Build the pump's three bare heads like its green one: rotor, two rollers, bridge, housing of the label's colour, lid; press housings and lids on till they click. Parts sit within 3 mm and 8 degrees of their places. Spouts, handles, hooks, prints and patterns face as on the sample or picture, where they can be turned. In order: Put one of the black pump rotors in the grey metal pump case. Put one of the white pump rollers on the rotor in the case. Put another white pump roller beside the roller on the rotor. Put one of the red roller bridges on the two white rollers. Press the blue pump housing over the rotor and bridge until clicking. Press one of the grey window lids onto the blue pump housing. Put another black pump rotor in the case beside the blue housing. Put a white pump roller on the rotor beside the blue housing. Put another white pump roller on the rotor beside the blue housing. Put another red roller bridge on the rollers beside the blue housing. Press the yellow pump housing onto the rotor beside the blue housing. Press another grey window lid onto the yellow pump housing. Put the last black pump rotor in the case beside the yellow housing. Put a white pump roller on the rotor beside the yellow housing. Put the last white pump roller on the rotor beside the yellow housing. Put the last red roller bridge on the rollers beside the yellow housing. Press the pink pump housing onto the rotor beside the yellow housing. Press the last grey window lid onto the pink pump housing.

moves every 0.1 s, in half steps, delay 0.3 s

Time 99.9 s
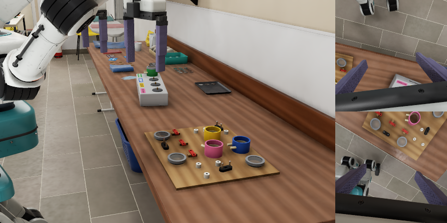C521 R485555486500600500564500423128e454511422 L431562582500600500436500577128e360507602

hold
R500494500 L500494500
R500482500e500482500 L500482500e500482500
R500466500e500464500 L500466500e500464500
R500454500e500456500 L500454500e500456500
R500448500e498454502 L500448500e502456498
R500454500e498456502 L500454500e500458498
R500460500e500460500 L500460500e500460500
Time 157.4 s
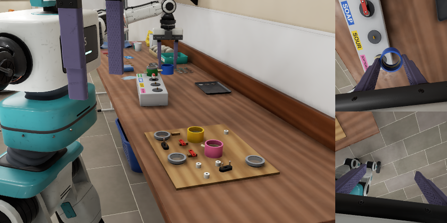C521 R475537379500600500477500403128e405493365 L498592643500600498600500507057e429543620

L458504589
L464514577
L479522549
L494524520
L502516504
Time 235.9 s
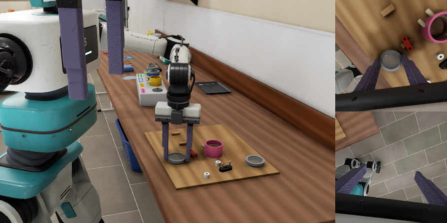C521 R475537379500600500477500403128e405494365 L509628489500600500599500487056e508557564

L503430526
L507438558500498500500
L510458588e468470585
L511474602500496502500
L511484606502494502500
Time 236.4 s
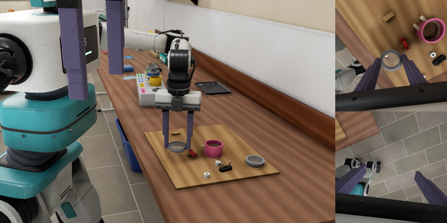C521 R475537379500600500477500403128e405494365 L509615493500600499599500487056e507551571

L511488608502494500500
L511488608502496500500
L511488606502496500500
L513490606502494500500
L513488608500494500500
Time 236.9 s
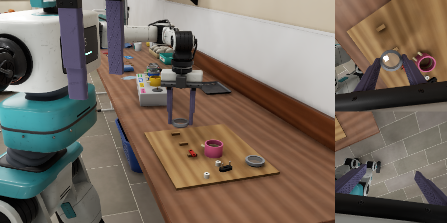C521 R475537379500600500477500403128e405494365 L513609522500600499600500491056e490546597

L513486608500494500500
L509488606502494500500
L507488606502494500500
L503486608502494500500
L499486608502494500500
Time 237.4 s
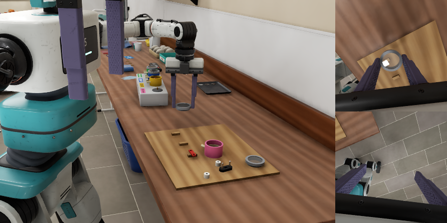C521 R475536379500600500477500403128e405494365 L516605552500600499600500497056e468543613

L491488606502494500500
L485486606500494500500
L475484605500494500500e432496512
L466486601502496500500e434498508
L460488599502496500500e434498504
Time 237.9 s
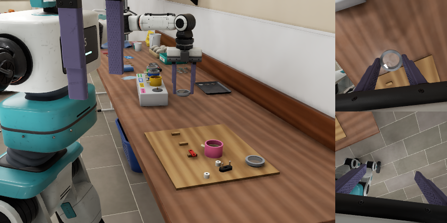C521 R475537379500600500477500403128e405494365 L515602582500600499600500502056e448540619

L456488597502494500500e434498502
L454488597502494500500
L456488597500494502500
L456490599500494502500
L456490597502494500500
